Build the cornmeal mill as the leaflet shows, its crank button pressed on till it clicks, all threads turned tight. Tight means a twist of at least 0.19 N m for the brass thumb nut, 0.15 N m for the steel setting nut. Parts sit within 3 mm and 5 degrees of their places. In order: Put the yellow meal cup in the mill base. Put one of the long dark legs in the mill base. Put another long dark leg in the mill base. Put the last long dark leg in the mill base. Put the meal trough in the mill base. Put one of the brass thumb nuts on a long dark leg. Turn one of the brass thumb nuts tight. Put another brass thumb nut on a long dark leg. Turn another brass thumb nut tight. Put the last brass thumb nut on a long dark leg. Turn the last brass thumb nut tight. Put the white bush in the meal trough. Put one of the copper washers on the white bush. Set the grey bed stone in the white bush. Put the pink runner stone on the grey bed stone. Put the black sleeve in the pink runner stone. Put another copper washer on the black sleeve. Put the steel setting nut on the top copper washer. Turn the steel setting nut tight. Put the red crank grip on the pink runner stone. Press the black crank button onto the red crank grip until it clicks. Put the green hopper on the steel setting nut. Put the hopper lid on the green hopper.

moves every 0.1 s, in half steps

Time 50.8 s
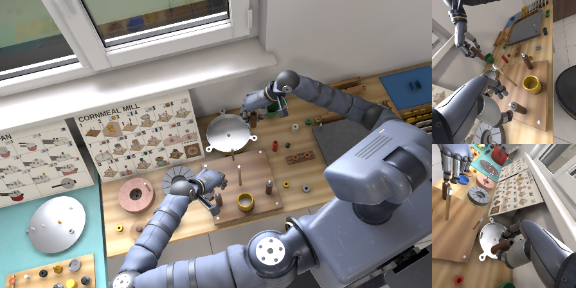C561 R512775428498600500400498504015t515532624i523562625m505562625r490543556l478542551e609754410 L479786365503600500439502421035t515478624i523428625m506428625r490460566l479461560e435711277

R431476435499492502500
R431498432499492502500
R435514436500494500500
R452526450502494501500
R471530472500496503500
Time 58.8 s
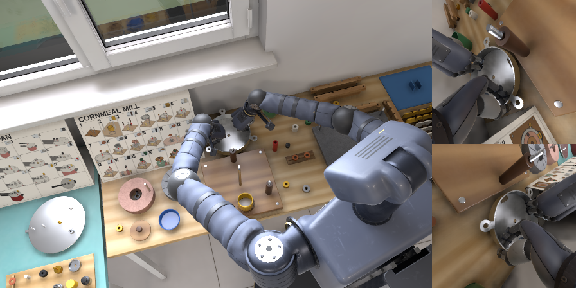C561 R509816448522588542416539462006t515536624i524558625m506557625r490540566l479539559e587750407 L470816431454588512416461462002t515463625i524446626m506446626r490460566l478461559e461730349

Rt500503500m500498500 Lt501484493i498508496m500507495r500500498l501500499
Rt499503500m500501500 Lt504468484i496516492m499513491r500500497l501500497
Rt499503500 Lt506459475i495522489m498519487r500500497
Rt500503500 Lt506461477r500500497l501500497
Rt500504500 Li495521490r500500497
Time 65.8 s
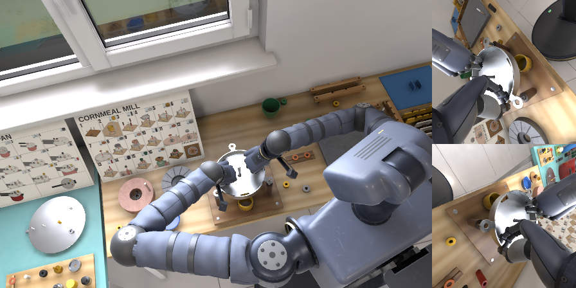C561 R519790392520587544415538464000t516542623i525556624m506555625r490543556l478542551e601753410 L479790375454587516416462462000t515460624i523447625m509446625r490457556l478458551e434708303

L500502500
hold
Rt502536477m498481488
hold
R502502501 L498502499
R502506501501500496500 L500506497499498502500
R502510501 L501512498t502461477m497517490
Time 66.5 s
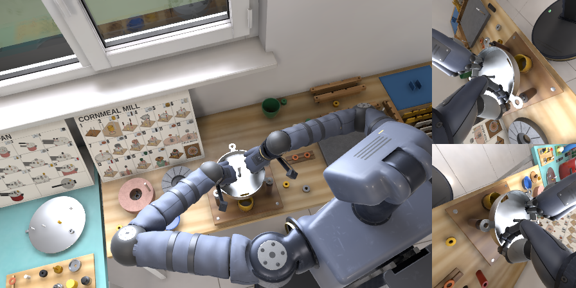C561 R519791392520587544415538464000t516542623i525556624m507555625r490543556l478542551e601753410 L479791375454587516416463461000t515460624i524447625m508446625r490457556l478458551e434709303

R500512500502498497500 L498514499
R500510500 L498512499
R502506501 L500508497
R503504500
hold
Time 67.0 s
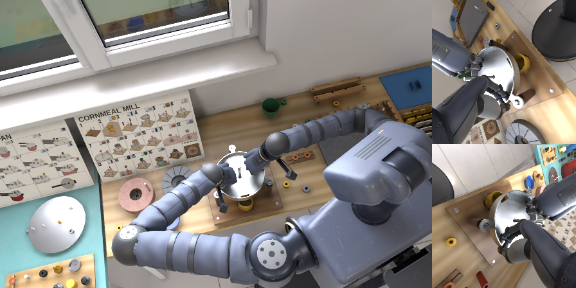C561 R519794392520587545415538463000t517542623i525556624m507555625r490543556l478542551e601754409 L479794374454587516416463461000t515460624i524447625m505447625r490457556l478458551e434710304

hold
hold
R502504501 L500504500
R502510501 L500510500
R503516500 L500516500
R503518500 L498518499
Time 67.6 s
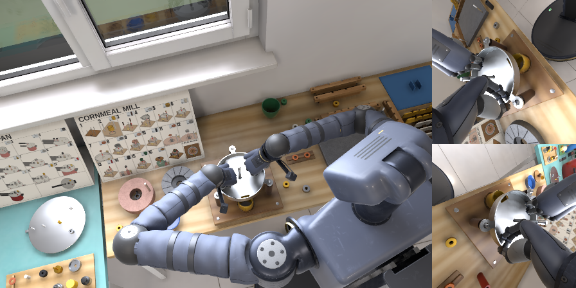C561 R519796392520587545415538463000t517542623i525556624m507555625r490543556l478542551e602754409 L479796375454588515416463461000t515460624i524447625m505447625r490457556l478458551e434711305

R501514498 L498514499
R500508500 L498508499
hold
Rt501537478m498482490
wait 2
Rt500520491i497492497m499491495 Lt499479491i497509496m500508496
Rt501500500i501500500m501500500 Lt500501500i500501500m500501500
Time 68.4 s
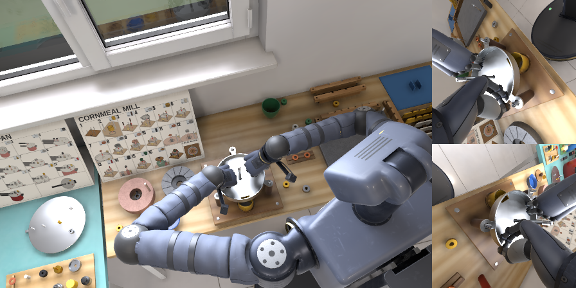C561 R519798392520587545415539463000t516541624i524556624m506555625r490543556l478542551e602755408 L479798375454587516416463461000t515461624i523447625m505447625r490457556l478458551e435712305

Rt500499500i501502500m500502500 Lt500501500i500499500m500498500
Rt500498500i501503500m500503500 Lt500502500i501497500m500497500
Rt500497500i500503500m500504500 Lt500502500i500496500m500496500
Rt499493500i500506501m500505500r500499502l500499501 Lt500506499i500492500m500493500r500501502l500501501
Ri500507501r500497503l501497503 Lt500505500i500491501m501494501r501503503l501503503
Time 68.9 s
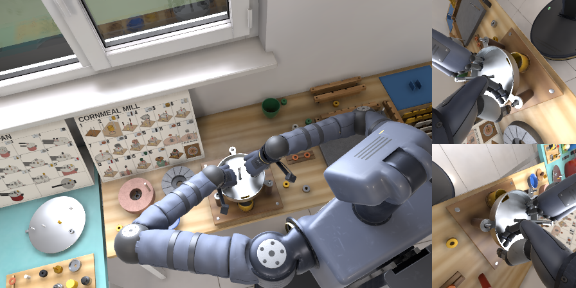C561 R519798392521587545416540464010t516535624i525559624m507561625r490542557l478541551e601755408 L479798374453587515416461461009t515466624i523444624m505441624r490458557l478459551e435712305

Ri499509502r500498506l501498505 Li500490501r500502506l500501504
Rt499498501i499509502m500501501r500499504 Li501490502r500501504l500501503
Ri499510502l500500502 Li501490502l500499504
Rt500499500i500510502r500500502l500500503 Li501490502r500500502l501501504
Ri500511503 Li502490503r500500502l501501504
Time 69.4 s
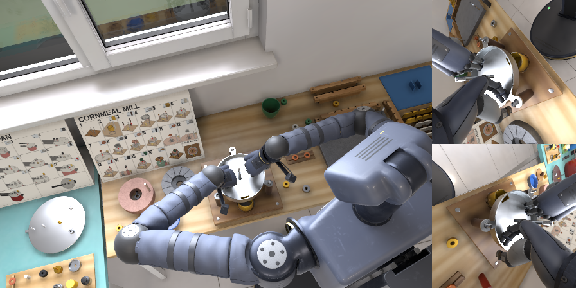C561 R519798392521587546416540464016t515532624i523562624m507562626r490540563l478539557e601755408 L479798374453587515416461461014t515468624i523440624m506438625r490460563l478460558e435712305

R500496500r500500502l500500503 L502496501i502490503r500500502
R500484500i501511503r500500502 L502484501i502489503r500500502
R499464502r500500502 L500464500r500500502
R498440499i501501500r500500502 L500440500i500498501r500500502
R515434513496502502500i501492499 L485432494500492497500i499506499e496466472
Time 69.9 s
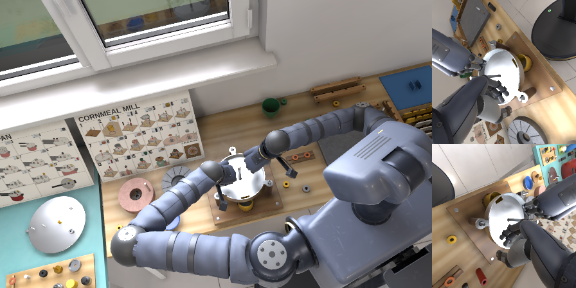C561 R519788392521587545415539464020t515531624i524572627m507562626r490540566l478539559e600752410 L479788374453587515416462461019t515468624i525430627m506438625r490460566l479461560e434709303

R543442539492506504500i500490499 L452442485499478492500i499508499e492470443
R566460563491508506500i500493499 L424462479497468488500e495484425
R574478571490508507500i500497499 L409482476498466486500e499496420
R577492574488508506500t500491500i500508499m500509499 L404496475499466487500t500509500i500492500m500491500e503502425
R577502574489506505500t500490501i500510500m500510500 L403506474499466487500t500510500i500490500m500489500e504504436
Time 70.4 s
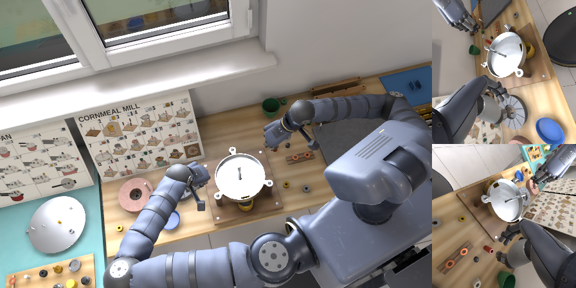C561 R538781409518592535411530466025t515527624i524567625m507567625r490540566l478539559e622746415 L457782368462592501427470438025t515473624i524433626m506433625r490460566l479461560e434705284

R576510573489506505500t500492500i500508500 L404514472501466486500e507504446
R575516574488508506500 L404520472502464487500
R576520573488508506500 L406524473502464487500
R577522574488508506500 L406526473504466488500t500501500
R576524573490506507500 L405530471504466488500
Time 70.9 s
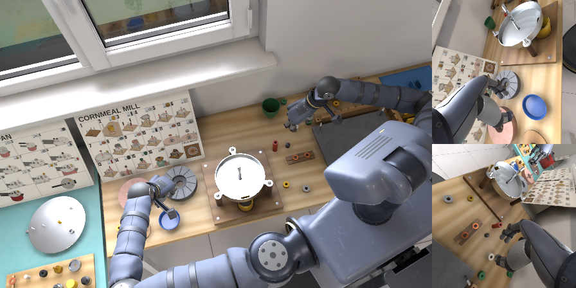C561 R559786429514596523407521469036t515522624i524573625m507572625r490540566l478539559e647742411 L431788360476597492449480416036t515478624i524427626m506427625r490460566l479461560e436707272

R574528571490506507500 L405532471504466488500
R574530571490506507500 L406534473507466488500
R574532571490506507500 L406536473508466489500
R574536569489506505500 L407540472508466489500
R572538567489506505500 L410544471508466489500
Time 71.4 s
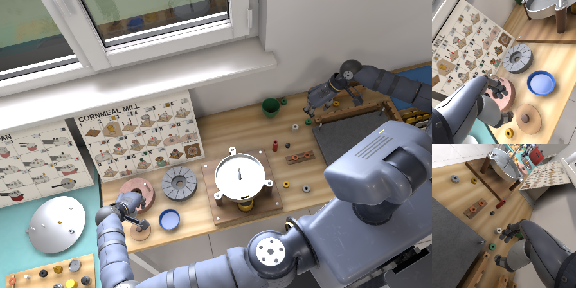C561 R579794448509599513405512473036t515522624i524573625m507572625r490540566l478539559e660738405 L406798352491599493477491403036t515479624i524427626m506427625r490460566l479461560e436710272

R571538569490506507500 L410548471508466489500e496516529
R571542569490506507500 L411548472510466490500e495530534
R571546566490506507500 L420544477509470494500
R569548565490504507500 L441538479508478496500
R561542559492504507500 L464524489505486496500
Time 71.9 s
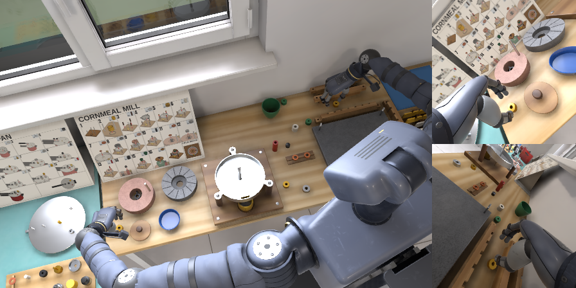C561 R598806466502600502403502477036t515522624i524573625m507572625r490540566l478539559e657741406 L386810346500600500502500400037t515479624i524427626m506427625r490460566l479461560e435718280

R547534544495504504500 L486510495
R530522527496502502500
R513510509
hold
hold
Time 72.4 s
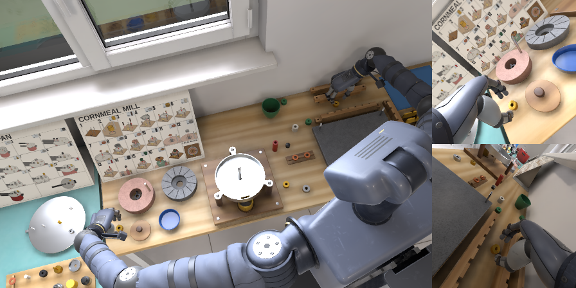C561 R603810470499600500402499478036t515522624i524573625m507572625r490540566l478539559e651743408 L385810346500600500503500400037t515479624i524427626m506427625r490460566l479461560e435720281

R500500500
L500506500
L500514500e503516502
L502524501e504528505
L500534500500498500500
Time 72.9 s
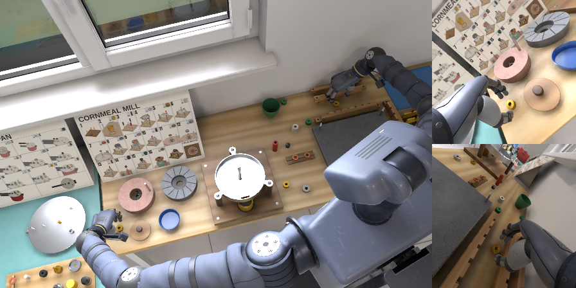C561 R603811470500600500402500478036t515522624i524573625m507572625r490540566l478539559e651743408 L385814346500600500504500400037t515479624i524427626m506427625r490460566l479461560e436723282

L500534503
L500524500
L502512501
hold
hold
Lt500496500i500506500m500504500
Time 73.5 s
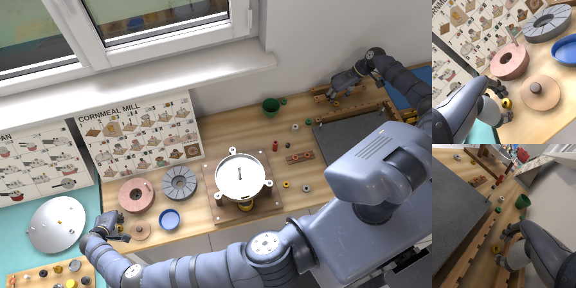C561 R603810470500600500402500478036t515522624i524573625m507572625r490540566l478539559e651743408 L385819346500600500504500400036t515479624i524428626m506427625r490460566l479461560e437727284

Lt500490500m500510500
Lt500496500i500507500m500505500
Lt500496500i500506499m500506499
Lt500500499i500502500m500501500
Lt501489497i499505498m500506498r500500499l500500499
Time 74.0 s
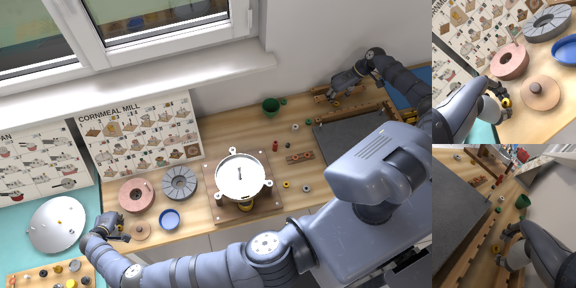C561 R603811470500600500402500478036t515522624i524573625m507572625r490540566l478539559e651743408 L385819346500600500504500400022t515472624i524436626m506436625r490460566l479461560e437727284

Lt502474491i498512496m500512495r500500497l500500497
Lt504462483i497520492m499519491l501500497
Lt504463482i497520492m499519491r500500497
Lt504465483i497521492r500500497l501499497
Lt503469486i497519493m501516492
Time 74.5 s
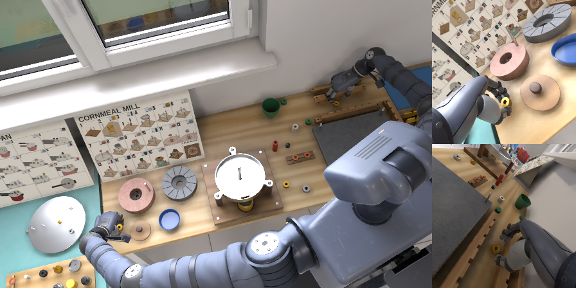C561 R603811470500600500402500478036t515522624i524573625m507572625r490540566l478539559e651743408 L385819346500600500504500400015t516467623i524437625m504438625r490460562l479461556e437727284

Lt502474489i498516495m501514494r500500497l500500498
Lt501479492i498513496m502511495r500499497l500500498
L500498500t500485495i498510497m501508497l500499498
L500486500t499491498i498507498m501505498r500499497l500499498e502500487
L503472500500502500500t499496499i499504499m500503499l500499498e502490477
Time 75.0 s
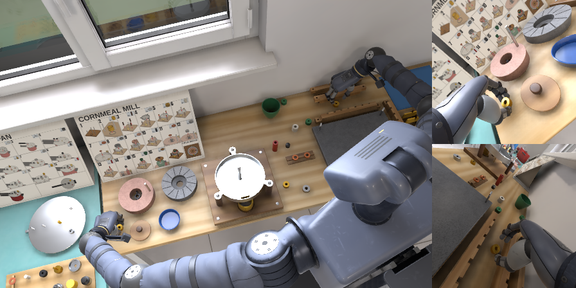C561 R603811470500600500402500478036t515522624i524573625m507572625r490540566l478539559e651743408 L385818346500600500504500400017t515469624i524437625m506438625r490459558l479459552e437727283

L516456502500504500500r500499499l500499499
L534440508500508500500r499498500
L555432510500512500500t500492498i499505499m500504499
L569432513500514500500t500488497i498506498m500505498
L580436516501516498500t500487496i498507497m500506497r500499499
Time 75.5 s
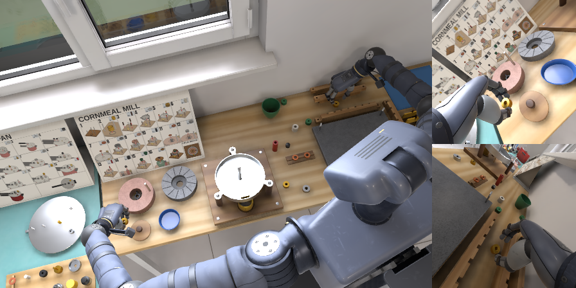C561 R603811470500600500402500478036t515522624i524573625m507572625r490540566l478539559e651743408 L396802348499600500496500400018t515470624i524437625m506437625r490457557l478458551e437716271

L589444518501516498500t501486496m500507497
L592452520500516500500t501484495i499508498m500508497
L595458519498514499500t502480493i499510497m500509496
L595464519500514497500t502478493i498511497m500510496
L596468521501516498500t502479493
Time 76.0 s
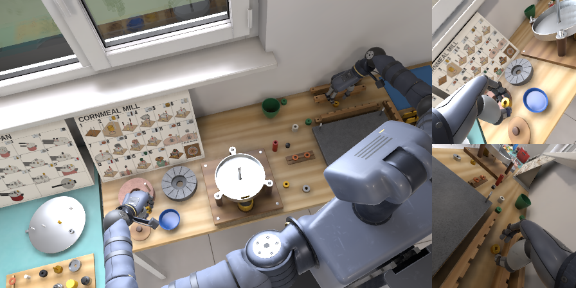C561 R603811470500600500402500478036t515522624i524573625m507572625r490540566l478539559e651743408 L421790353499600500482500402017t515469624i524437625m506438625r490457556l478458551e439709262

L599472520501516498500t501481494
L602476520500514497500t501483494i499510496m500509496
L601482521498514499500t501484495i499509497m500508497
L601486521500516500500t501485495
L604492521501516498500
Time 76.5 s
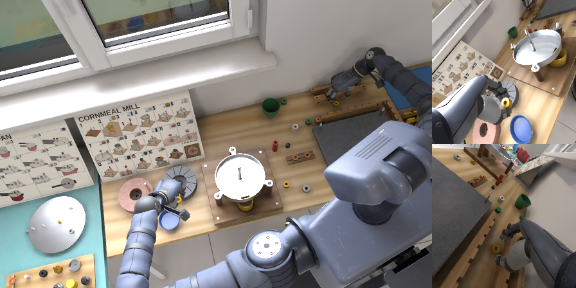C561 R603811470500600500402500478036t515522624i524573625m507572625r490540566l478539559e651743408 L449784359499600500468500405017t515469624i524437625m506438625r490457556l478458551e439709262

L604496521501514498500
L604502521500514500500
L597506519500516500500e487516545
L580510516500512497500t501483494
L555510513501508498500i498509497
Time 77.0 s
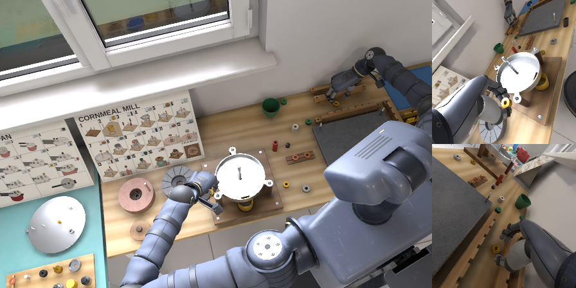C561 R603811470500600500402500478036t515522624i524573625m507572625r490540566l478539559e651743408 L475784364500600500455500411017t515469624i524437625m506438625r490457556l478458551e436713272

L529508504t501483495
L510502500500502500500m500509496
L501500498
hold
hold
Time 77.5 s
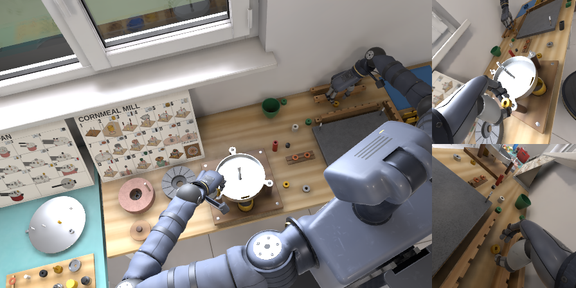C561 R603810470500600500402500478036t515522624i524573625m507572625r490540566l478539559e651743408 L479785365500600500453500412017t515469624i524437625m506438625r490457556l478458551e436714274

L500504500
L500508500
L501514498t501484495m500508497
L500518497
L501520498
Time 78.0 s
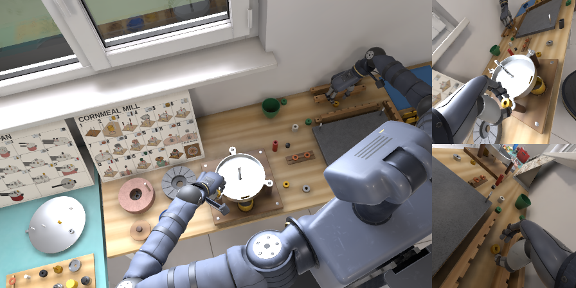C561 R603811470500600500402500478036t515522624i524573625m507572625r490540566l478539559e651743408 L479788364500600500453500411017t515470624i524437625m506438625r490457556l478458551e436715274

L500520500
L500516500
L500510500
hold
hold
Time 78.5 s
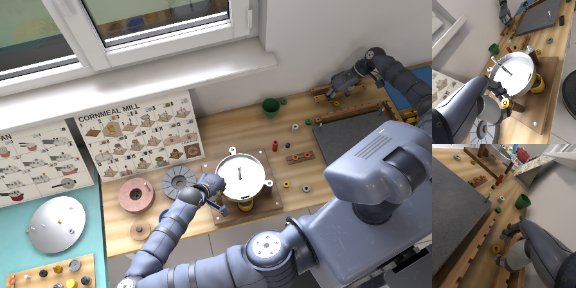C561 R603811470500600500402500478036t515522624i524573625m507572625r490540566l478539559e651743408 L479792365500600500453500411017t515470624i524438625m506438625r490457556l478458551e436717275

L501502498500524500500t501480493i498510497m500510496
L500502497499550502500t503467486i497517494m499516492r500501500
L498502499499566502500t504462481i497520492m499519490
L498502499500572500500t504462481i497522491m500520490
L500502500498580499500r500499499
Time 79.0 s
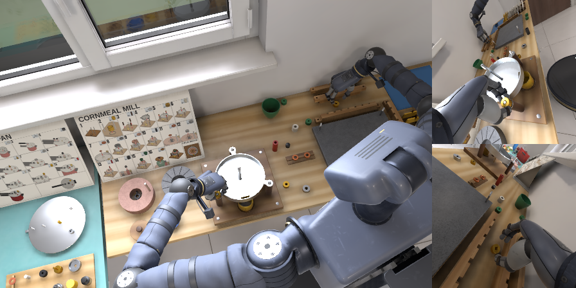C561 R603811470500600500402500478036t515522624i524573625m507572625r490540566l478539559e651743408 L479792365499600501420500440015t515468624i524437625m506438625r490458556l478458551e435718281

L500502500498590499500i497521491
L500502497498596499500t505465484i496518493m495519491e500514579
L498502499500596500500t507470488i496514495m494516493
L497502500499596502500t508475491i496510497m495514494
L499502502499596502500t507479493i498510497m497512495
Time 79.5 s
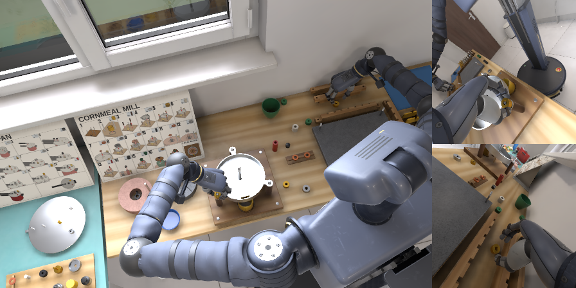C561 R603810470500600500402500478036t515522624i524573625m507572625r490540566l478539559e651743408 L479792365501600501403500524016t515469624i524438625m507438625r490457556l478458551e436722302

L499502502499598502500t504481494i498510497m499511496
L498502499499598502500t501481494m499510496e520502581
L498502499499596502500t500479493i498511496
L497502500499596502500t500477491i498512495m499510495
L499502502499586502500t501475490i498513495m500511494e518494550
